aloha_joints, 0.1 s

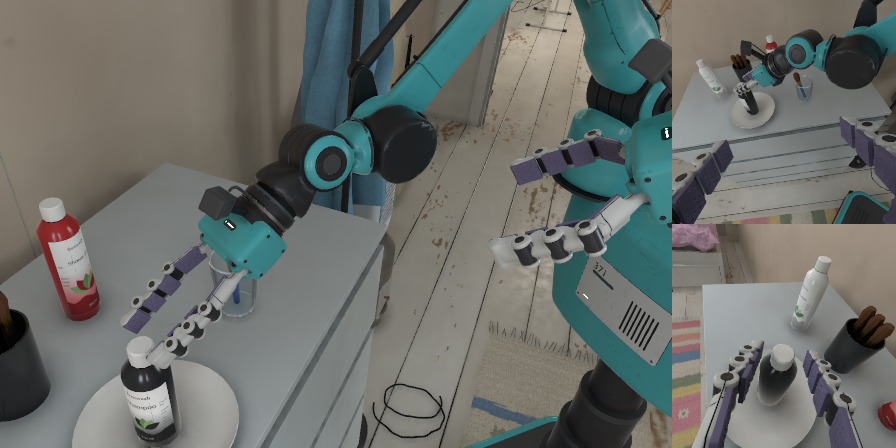R joints -8 44 135 15 34 162, 811 -33 1165, 80 26 -54, 32 -95 0, 50. L joints 12 -11 116 50 64 113, 502 94 1337, 57 -58 -58, -69 -72 4, 116. Torso joints 336. Camera 809 409 1618, -33 -73 -60, -92 38 5
[0.216, -0.192, 2.030, 0.874, 1.121, 1.966, 1.00, -0.147, 0.768, 2.360, 0.256, 0.591, 2.824, 0.43, 0.336]

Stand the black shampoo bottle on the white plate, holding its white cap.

[0.217, -0.193, 2.029, 0.874, 1.121, 1.965, 1.00, -0.136, 0.629, 2.366, 0.272, 0.594, 2.805, 0.43, 0.336]
